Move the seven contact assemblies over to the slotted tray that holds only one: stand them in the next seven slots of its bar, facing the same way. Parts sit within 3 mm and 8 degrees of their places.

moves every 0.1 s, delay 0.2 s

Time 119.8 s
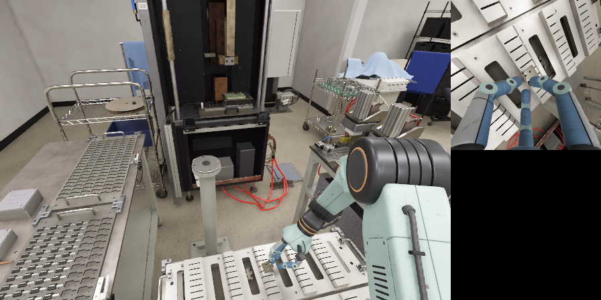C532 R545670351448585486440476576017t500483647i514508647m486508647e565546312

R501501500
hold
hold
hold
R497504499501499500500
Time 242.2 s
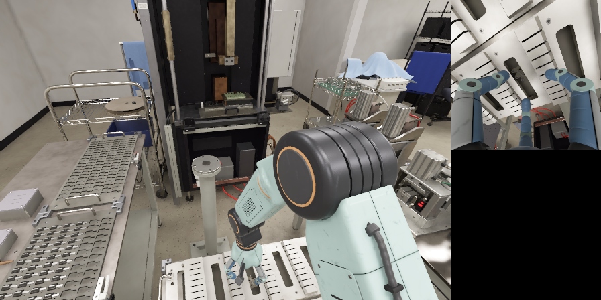C532 R519670341507600499431505573077t500454647i541524647m461523647e532535299

Rt500475500i519511500m480511500
Rt500489500
Rt500497500i506504499m494503499
Rt500498499
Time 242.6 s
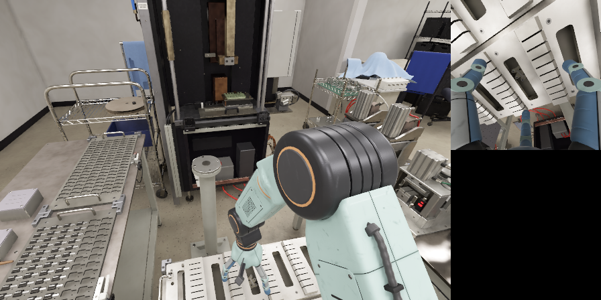C532 R519670341507600499431505573142t500419647i567539647m433539647e532535299

Rt500497499
Rt500499500
R498498503501501503500
R495496507503503506500
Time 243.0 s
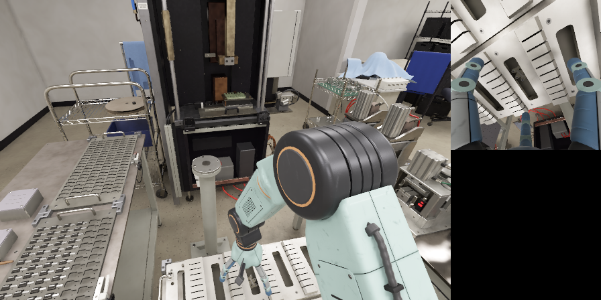C532 R519670341507600499431505573142t500417646i571541646m429541647e532535299

R492497512506505509500
R489501515508507510500
R490506514509507509500
R492510511507505506500
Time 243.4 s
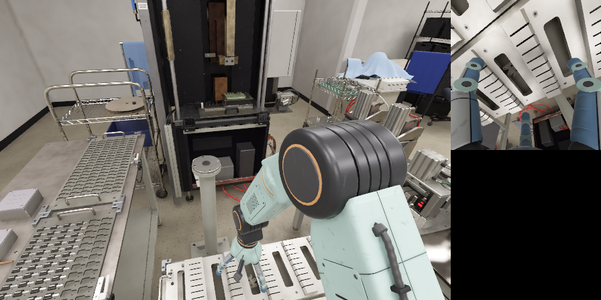C532 R515669346495600506437492577142t500418647i571541646m429541647e534534299

R495511506504503503500
R498510501
R500506500
hold
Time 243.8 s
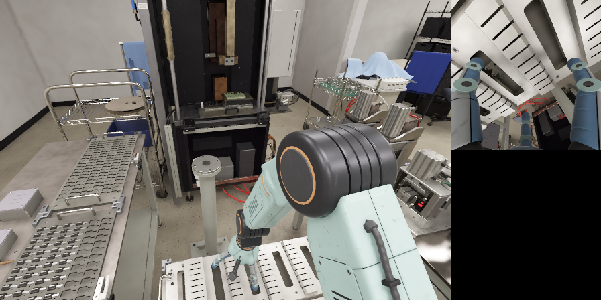C532 R513673349490599513442483580142t500418647i571541646m429541647e534536302

hold
hold
R500503499
R499507499
R499510500
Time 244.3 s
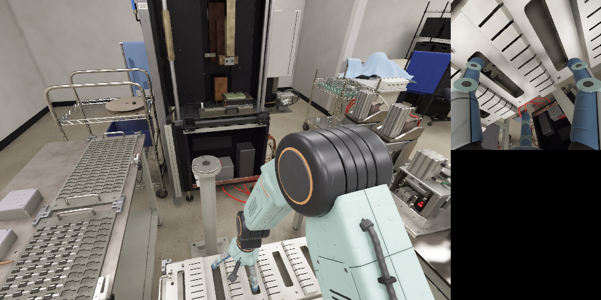C532 R513675349490599514442483580142t500418647i571541646m429541647e533537302

R499511501
R499509502
R499506503
R499503504
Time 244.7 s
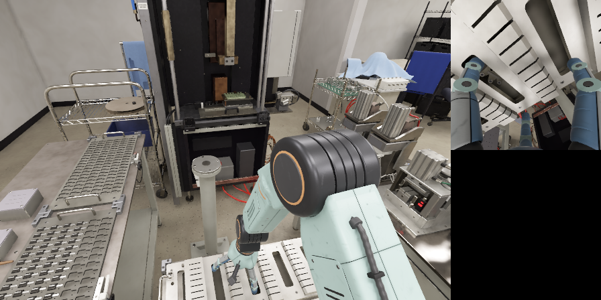C532 R512679350490599513442483580142t500418647i571541646m429541647e532540305

R499500505
R499500505
R499500505
R499500506
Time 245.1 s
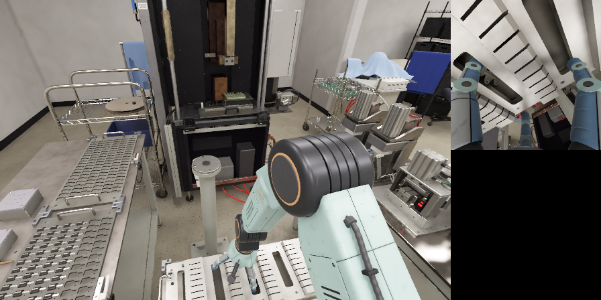C532 R512679352490599513442483580142t500418647i571541646m429541647e532541306

R499500506
R499500505
R498500505
R499500504
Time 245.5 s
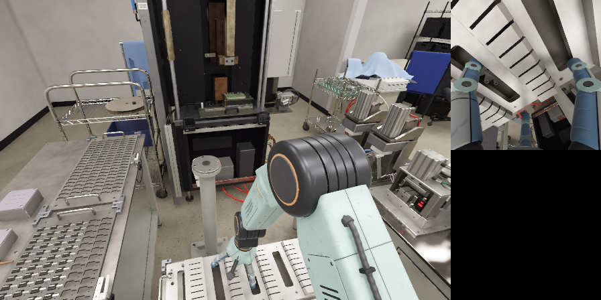C532 R511679354490599513442483580142t500418647i571541646m429541647e532542307

hold
hold
hold
R500496500
R500492501
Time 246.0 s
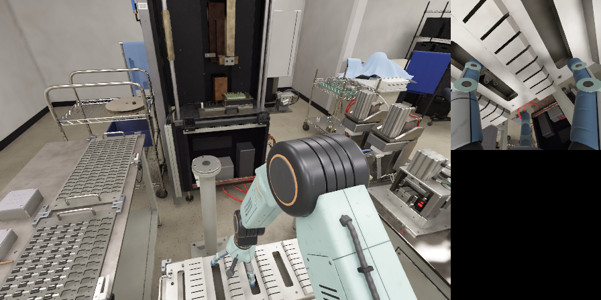C532 R511679355490599513442483580142t500418647i571541646m429541647e532543307

R499490506
R499491512
R498493519
R498496524
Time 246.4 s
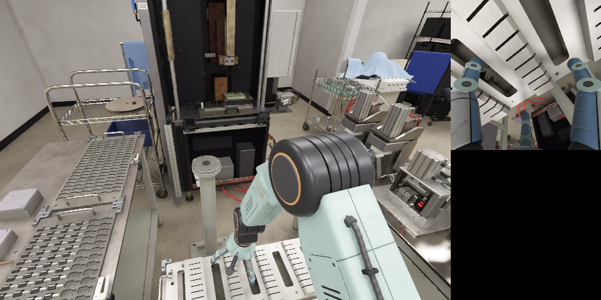C532 R511675358490599513442483580142t500418647i571541646m429541647e533541306

R498500524
R498503520
R498507514
R499510508
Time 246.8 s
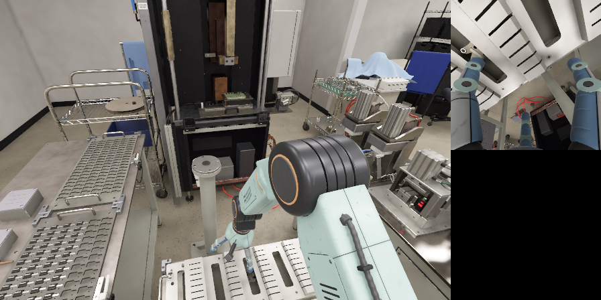C532 R510675367490599513442483580142t500418647i571541646m429541647e533545309

R500509501
R500506498
R501503496
R502501496
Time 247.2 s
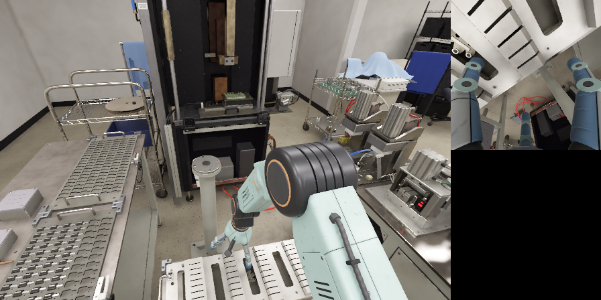C532 R509679369490599513442483580142t500418647i571541646m429541647e532548311

R502500496
R502500496
R502500496
R502500496
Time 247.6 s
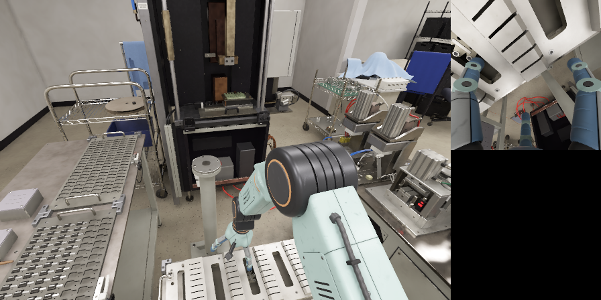C532 R510679367490599513442483580142t500418647i571541646m429541647e532547311

R502500497
R502500497
hold
R500500499
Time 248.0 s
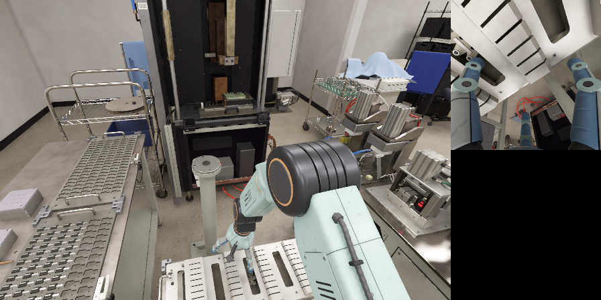C532 R511679366490599514442483580142t500418647i571541646m429541647e533547310

hold
hold
R500493501
R501485501500502501500
R505481494498509501500
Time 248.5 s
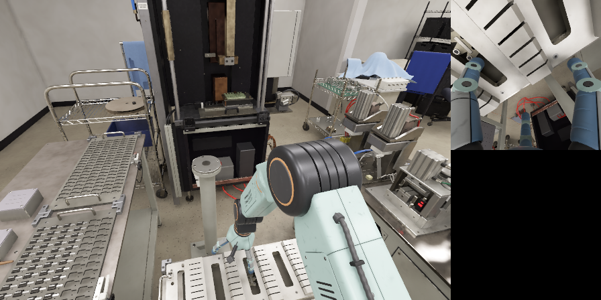C532 R511679365490599513442483580142t500418647i571541646m429541647e533546310

R511480486496518500500t500505500i495497500m504498500
R518485475493529500500
R522491468491538500500m504498500
R523496467491539499500t500503500i496497500m504498500
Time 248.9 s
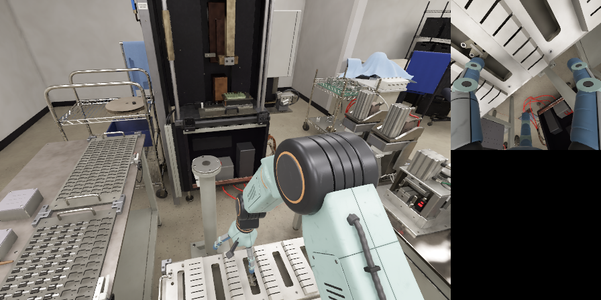C532 R515671361491599512459486590142t500420647i568540647m431540647e536538304

R521500470492536499500t500503500i497498500m504498500
R517504476494530498500t500503500
R514507481495523498500t500503500
R508510489497513499500t500499500i498499500m501499500
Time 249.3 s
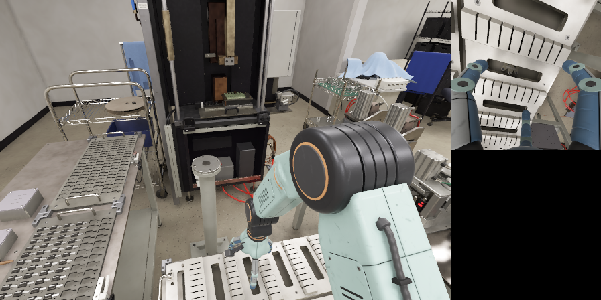C532 R524670348496600503513497599132t500425647i563536647m436537647e539534301

R502512496t500501500i496498501m503498501
R500508499i498499501m502499501
Rt500503500i498499501m503499501
Rt500501499i502501499m499501499
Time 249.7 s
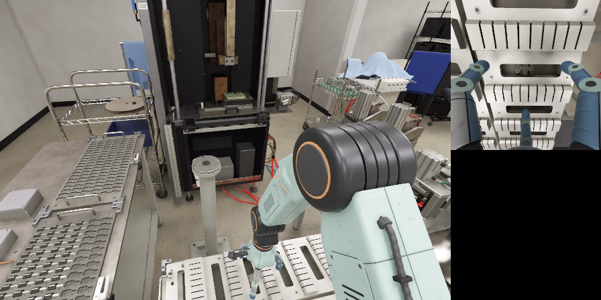C532 R527674343497600500530501596127t500426647i561535647m438536647e539536303

Rm498501499
hold
R500504500
R500507500500501499500
R500508501
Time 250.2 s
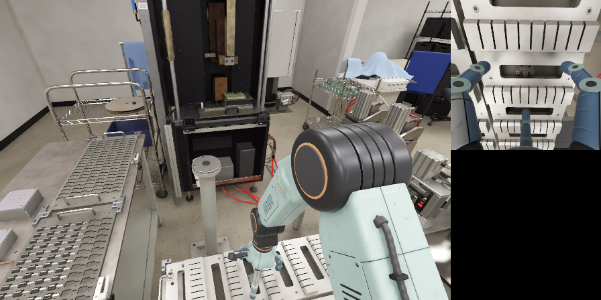C532 R527675343498600500529501596128t500428646i562536646m438536647e539536303

R499506500
R500503500
R500501500
Rt500507500i494497500m504497499
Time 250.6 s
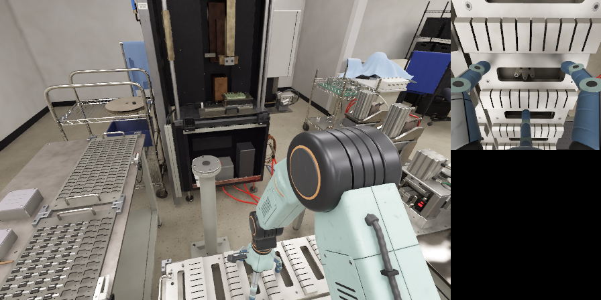C532 R527677344498600500530500595128t500428646i562536646m438536647e538538305

Rt500513500i489494500m510494499
Ri489494500m510494500
Rt500508500i489494500m511494500
Rt500504500i489493500m501500500
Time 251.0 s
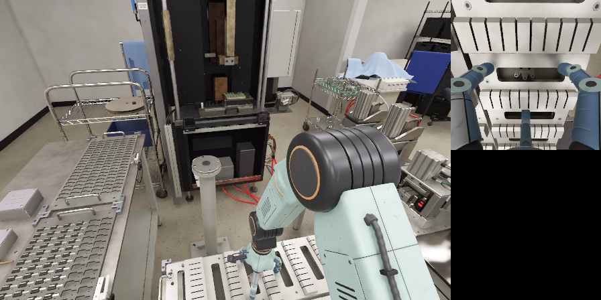C532 R527677344498600500530500595107t500440646i552530646m445532646e538538305

Rt500503500i489493500
Rt500505500i489494500
Rt500507500i490494500
Rt500508500i496498500
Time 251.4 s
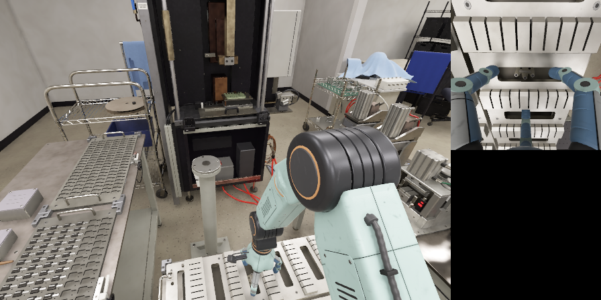C532 R527677344498600500530500595097t500443646i541524646m444532646e538538305

Rt500508500i496498500
Rt500507500i498499500
Rt500503500i499499500m503498501
Rt500499500i498499500m505497501
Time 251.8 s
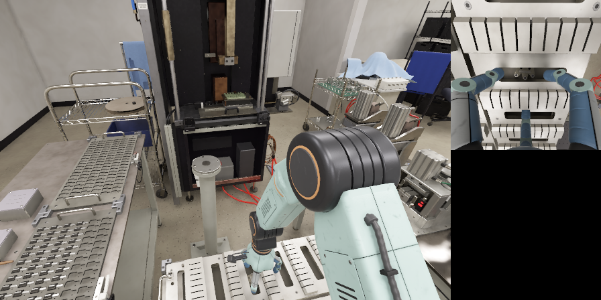C532 R527677344498600500530500595086t500453646i536521646m444532646e538538305

Ri498499500
Rt500501500i496498500m507496501
hold
Rt500502500
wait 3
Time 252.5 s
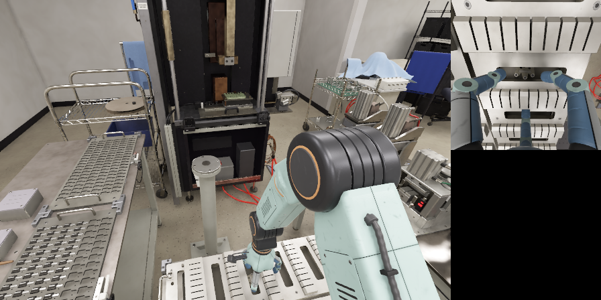C532 R527677344498600500530500595081t500454646i531518646m446531647e538538305

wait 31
R499500500500500499500
R499501500500500498500
R499502499501500498500
R499502499501500497500
R499502500501500497500
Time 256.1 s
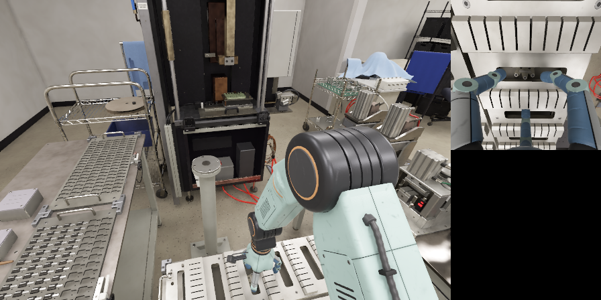C532 R527678343501600501530499595081t500454646i531518646m446532647e537539305

R498502500501500497500
R498501500500500497500
R499501500500500498500
hold
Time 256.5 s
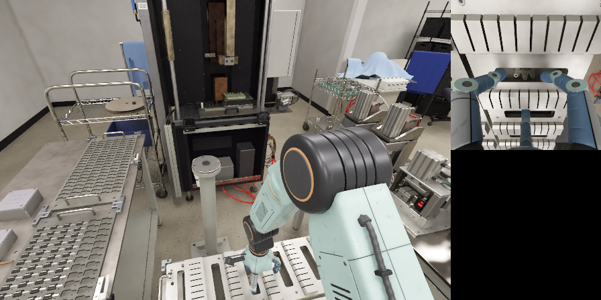C532 R527678344505600502530497595081t500454646i531518646m445532647e535539305

Rm506497500
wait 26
R500500501
hold
R500500500
hold
hold
hold
hold
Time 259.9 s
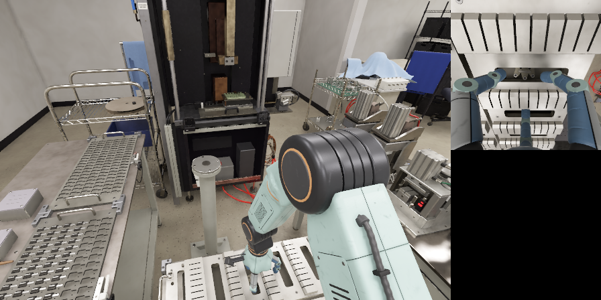C532 R528678344506600502530497595080t500454646i531518646m446531646e535539305

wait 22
R503498501499500503500
R506497501499500506500
R505497501499500505500t500501500i499499499m505497500
R503498501t500502500m504498500
R499500500500500500500i501500500
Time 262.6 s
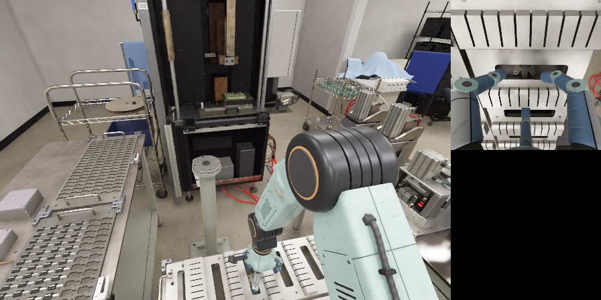C532 R529677344500600500530500595077t500454646i531518646m450529647e538538305

R496501499501500499500t500502500i499499500m502499500
R496501499
R498500500500500499500i498499500
R499500500
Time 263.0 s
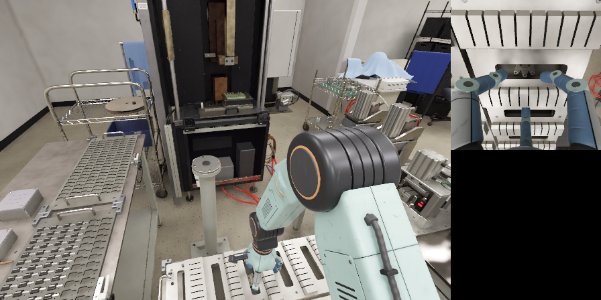C532 R528677344501600501530499595076t500457646i530517646m449530646e538538305

hold
hold
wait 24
R502500501500500502500
R504500501499500503500
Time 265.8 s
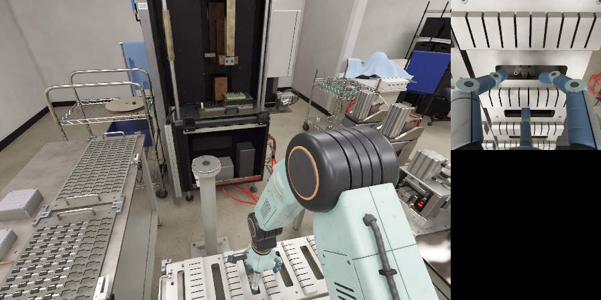C532 R528677344501600501530499595075t500457646i529517646m449530646e538538305

R505500501499500503500
R505500501t500501500i499500500m504498500
R504500500500500501500i502501500
Rt500502500
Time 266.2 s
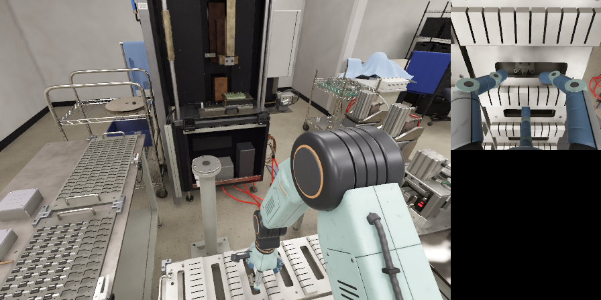C532 R530677344497600500530501595071t500457646i529517646m453527646e540538305

R499500500t500504500i504502500m504498500
R497501500500500499500m511494500
R494501499500500497500m511494500
R492502498501500496500i498499500m503498500
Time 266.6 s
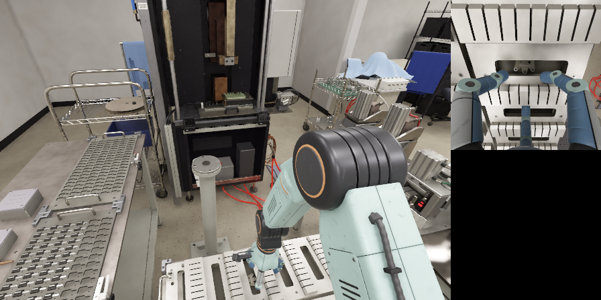C532 R530678344498600500530501595070t500461646i532519646m455526646e540539305

hold
R496501499m505497500
hold
hold
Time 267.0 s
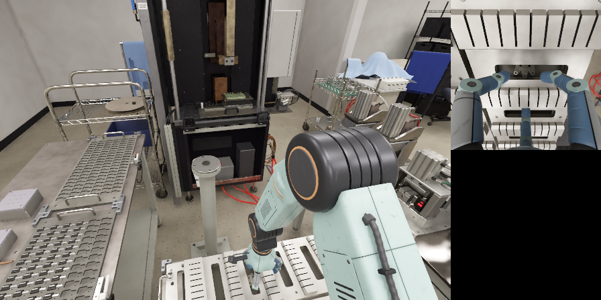C532 R528678344501600501530499595072t500461646i530517646m450529646e538539305

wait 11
R498501500500500498500i498499500m509494500
R498502500500500497500t500501500i497499500m511494500
R498503500500500496500t500502500
R498503499500500496500i498499500m511494500
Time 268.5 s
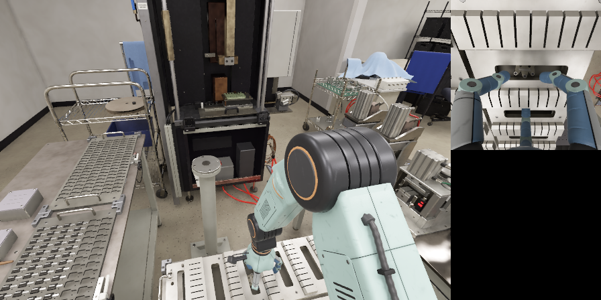C532 R528678344504600501530498595071t500461646i529517646m449529646e537539305

hold
R498501500
hold
hold
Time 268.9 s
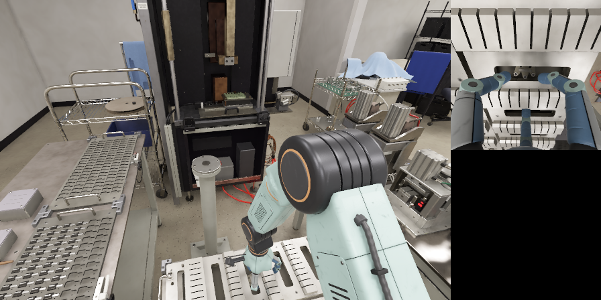C532 R528679344507600501530497595068t500463646i527516646m450529646e535540306

R499498500500498504500t500499500i501500500m510494500
R501497501499497507500i502501500m509494500
R502498502499498506500t500494500i507504501m507496500
R502499501t500493500i509505501m509495500
R501500501t500481500i521512500m499502500
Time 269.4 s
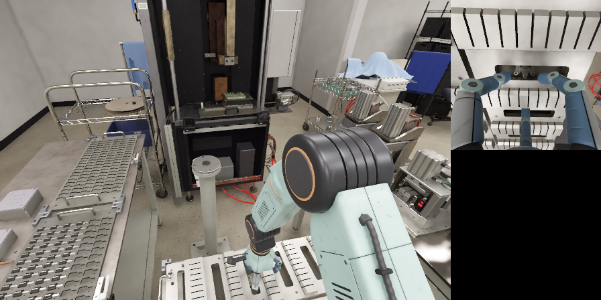C532 R529678344501600500528499596069t500462646i528516646m450528646e538539306

Rt500483500i519511500
Rm497503501
hold
Ri502501500m499501500
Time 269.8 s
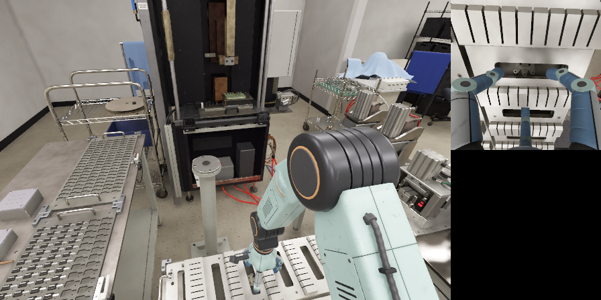C532 R529678344500600500528500596096t500444647i547527647m450528646e538539306

Rt500495500i505503500m497502500
R498500499t500489500i509505500m492505500
R496500499
R495500499i507503500
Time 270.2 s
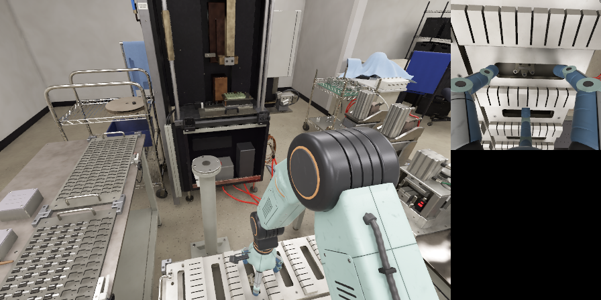C532 R529678344500600500528500596112t500435647i553532647m444532647e538539306

R495500499i509502499
R495500500500499500500i511502499
R495501500i513502498
R494501500i516500498
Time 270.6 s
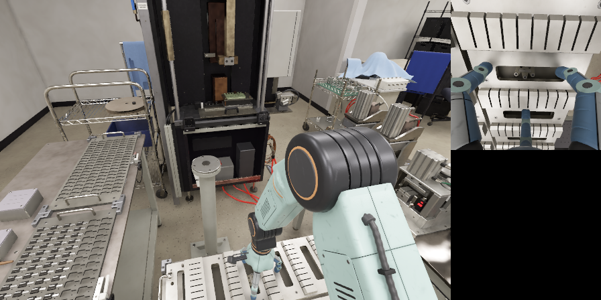C532 R527678344500600500528500596116t500431646i550535648m441534647e537539305

R496500499i502500499
Ri498499500
Ri496499501
Rt500507500i493497501m499500500
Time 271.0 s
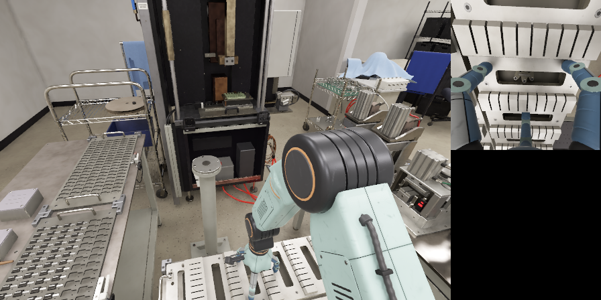C532 R526678344500600500527500596124t500431646i561535646m439535647e536539305

Rt500512500i488493500
Ri489494500
Rt500507500i490494500
Rt500503500i489494500
Rt500503500i489494500
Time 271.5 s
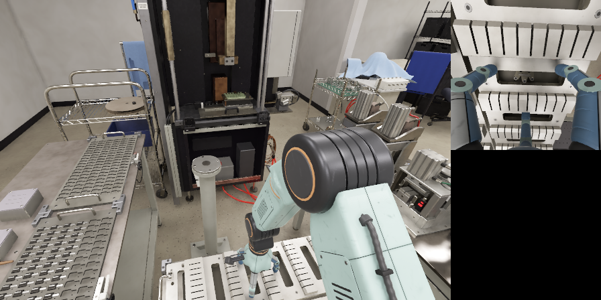C532 R526678343500600500527500596109t500442646i550529646m438535647e537539305

Rt500504500i490494500
Rt500506500i490494500
Rt500506500i490494500
Rt500506500i496498500
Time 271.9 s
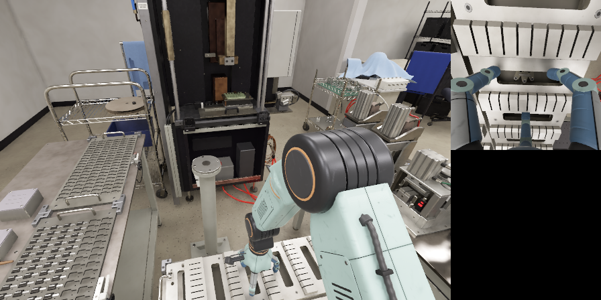C532 R526678344500600500527500596096t500447646i538522647m438535647e537539305

Rt500505500i496498500
Rt500507500i497498500
Rt500511500
Rt500511500
